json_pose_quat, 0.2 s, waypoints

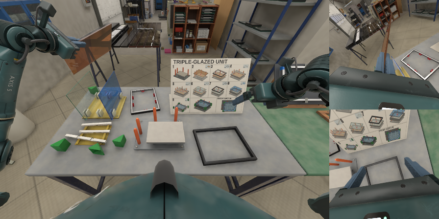R 448 -328 250, 53 1 -85, 1 -100 0, 110. L 631 332 401, 93 -16 -33, -34 -71 -62, 4. Base. Head 0 45. Camera 111 0 548, 71 0 -71, 0 -100 0
{"right": {"position": [0.448, -0.328, 0.250], "rotation": [0.003, -0.961, -0.003, -0.275], "gripper": 0.110}, "left": {"position": [0.631, 0.332, 0.401], "rotation": [0.154, -0.736, 0.350, -0.558], "gripper": 0.004}, "base": [0.000, 0.000, 0.000], "head": [-0.002, 0.784]}

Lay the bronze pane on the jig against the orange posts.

{"right": {"position": [0.448, -0.329, 0.250]}, "left": {"position": [0.620, 0.315, 0.400], "rotation": [0.185, -0.686, 0.412, -0.570], "gripper": 0.000}}
